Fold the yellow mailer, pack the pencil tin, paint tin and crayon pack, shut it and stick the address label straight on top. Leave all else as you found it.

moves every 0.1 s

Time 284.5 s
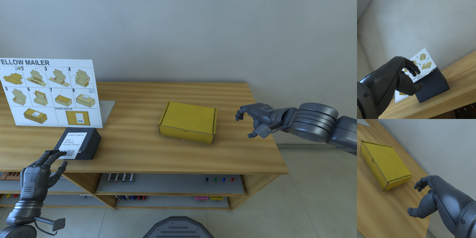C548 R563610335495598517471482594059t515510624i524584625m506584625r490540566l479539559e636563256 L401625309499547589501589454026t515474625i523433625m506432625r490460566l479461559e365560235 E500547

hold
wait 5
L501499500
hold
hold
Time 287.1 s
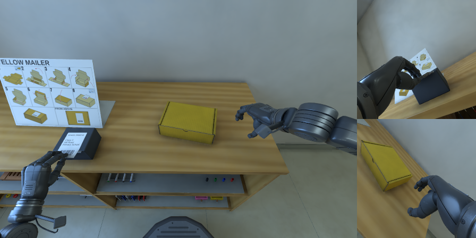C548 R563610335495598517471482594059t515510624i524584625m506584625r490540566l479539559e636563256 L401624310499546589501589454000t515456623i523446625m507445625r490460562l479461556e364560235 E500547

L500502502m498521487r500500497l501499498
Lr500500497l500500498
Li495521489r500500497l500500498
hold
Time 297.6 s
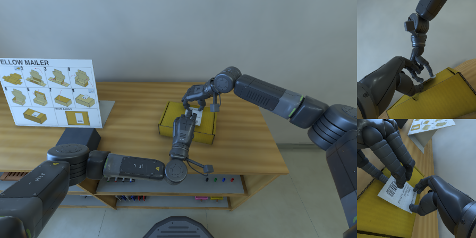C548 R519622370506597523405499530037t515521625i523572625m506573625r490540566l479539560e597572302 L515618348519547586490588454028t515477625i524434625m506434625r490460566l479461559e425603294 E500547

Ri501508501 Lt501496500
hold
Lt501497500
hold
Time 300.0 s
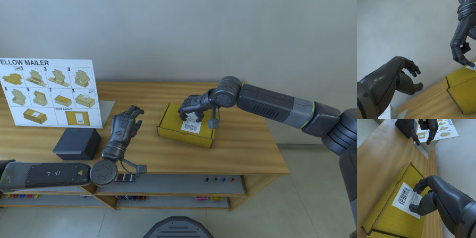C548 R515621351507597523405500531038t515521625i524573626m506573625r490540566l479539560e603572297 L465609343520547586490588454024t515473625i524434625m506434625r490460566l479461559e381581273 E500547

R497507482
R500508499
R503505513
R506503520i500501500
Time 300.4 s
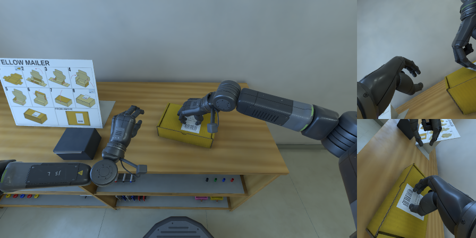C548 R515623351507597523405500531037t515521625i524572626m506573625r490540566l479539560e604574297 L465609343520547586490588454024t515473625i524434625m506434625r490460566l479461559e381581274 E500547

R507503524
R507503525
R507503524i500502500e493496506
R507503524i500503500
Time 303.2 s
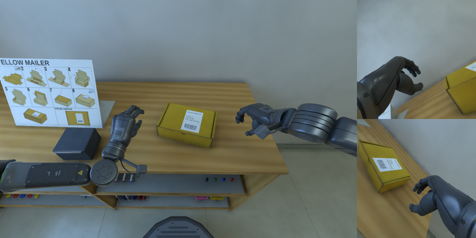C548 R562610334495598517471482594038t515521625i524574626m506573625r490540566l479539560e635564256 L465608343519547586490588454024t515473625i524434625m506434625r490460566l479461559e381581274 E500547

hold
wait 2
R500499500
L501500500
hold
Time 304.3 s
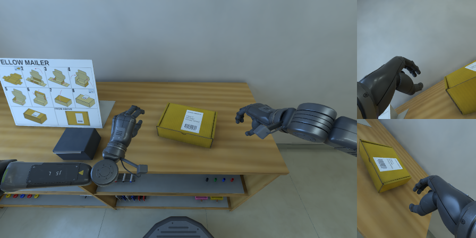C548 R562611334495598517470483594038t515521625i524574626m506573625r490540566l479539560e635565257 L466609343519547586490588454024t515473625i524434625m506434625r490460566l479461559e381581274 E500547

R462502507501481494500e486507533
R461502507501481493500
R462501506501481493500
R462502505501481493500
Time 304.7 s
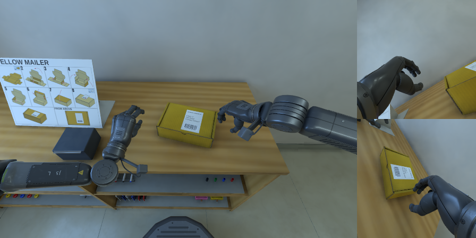C548 R546611337500599517443486581038t515521625i524574626m506573625r490540566l479539560e629567271 L466608343519547586490588454024t515473625i524434625m506434625r490460566l479461559e381581274 E500547

R463501506501481494500
R463502506501481494500
R463502506501481494500
R463502505501481494500
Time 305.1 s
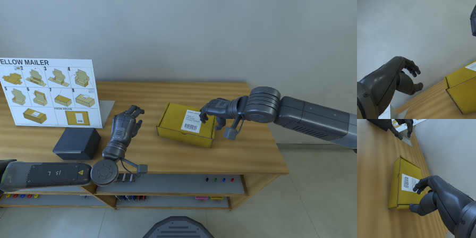C548 R533613339504598518425491566038t515521625i524574626m506573625r490540566l479539560e619569284 L466608343519547586490588454024t515473625i524434625m506434625r490460566l479461559e381581274 E500547

R463501505501481494500
R464502505501482494500e471496528
R468505505501484494500
R474510504501487495500
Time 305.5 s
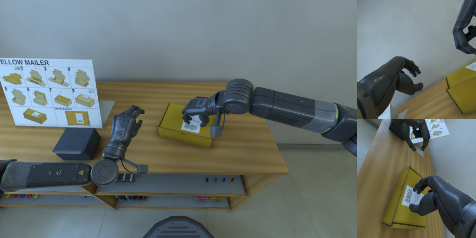C548 R517614342508597521409498542038t515521625i524574626m506573625r490540566l479539560e608569295 L466609343519547586490588454024t515473625i524434625m506434625r490460566l479461559e381581274 E500547

R485517502501492498500
R494521500
R500519499
R501514499
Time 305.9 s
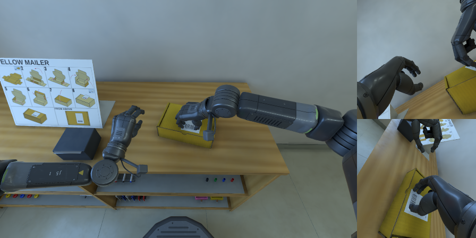C548 R513622343509597523406500535038t515521625i524574626m506573625r490540566l479539560e605572297 L466609343520547586490588454024t515473625i524434625m506434625r490460566l479461559e382581274 E500547

R503507504
R504502509
R505502513500500499500
R505502514i499501500
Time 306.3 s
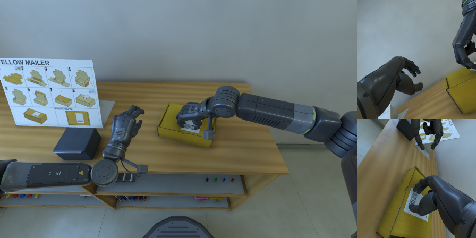C548 R514623345508597523406499535037t515521625i524573625m506573625r490540566l479539560e604573297 L466609343520547586490588454024t515473625i524434625m506434625r490460566l479461559e382581274 E500547

R506502515
R506500514
R505490509
R504477503
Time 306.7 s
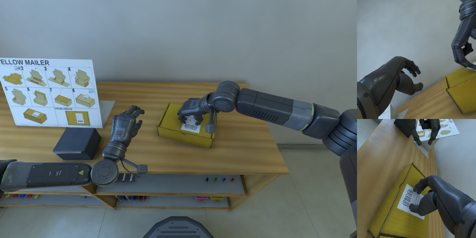C548 R515622351508597523406500535038t515521625i523573625m506573625r490540566l479539560e604572298 L466609343519547586490588454024t515473625i524434625m506434625r490460566l479461559e381581274 E500547

R511471497e510482497
R522473493
R537480490
R547485488
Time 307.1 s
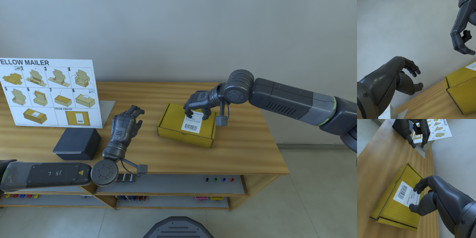C548 R523612349509597523406500535038t515521625i523574625m506573625r490540566l479539560e611566293 L466609343520547586490588454024t515473625i524434625m506434625r490460566l479461559e382581274 E500547

R551488487
R552488486
R551488486
R548488487
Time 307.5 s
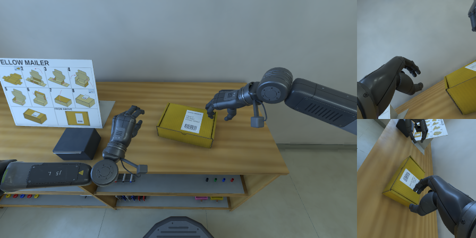C548 R543608344508597523406500535038t515521625i523574625m506573625r490540566l479539560e624563279 L466609343520547586490588454024t515473625i524434625m506434625r490460566l479461559e381581274 E500547

R532492491
hold
hold
hold
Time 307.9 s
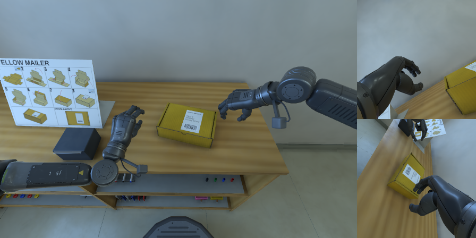C548 R552606342508597523406500535038t515521625i523574625m506573625r490540566l479539560e628562273 L466609343519547586490588454024t515473625i524434625m506434625r490460566l479461559e381581274 E500547

hold
hold
hold
hold
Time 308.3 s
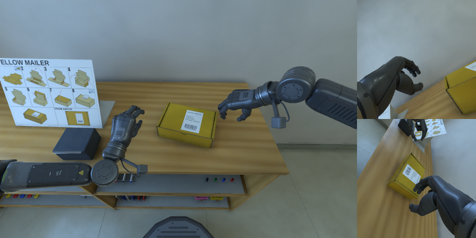C548 R552606342509597523406500535038t515521625i523574625m506573625r490540566l479539560e628562273 L466609343519547586490588454024t515473625i524434625m506434625r490460566l479461559e381581274 E500547

hold
hold
hold
hold
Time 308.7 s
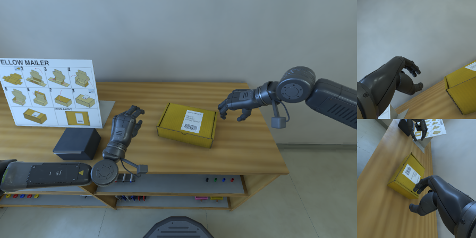C548 R552606342509597523406500535038t515521625i523574625m506573625r490540566l479539560e628562273 L466609343519547586490588454024t515473625i524434625m506434625r490460566l479461559e381581274 E500547

done
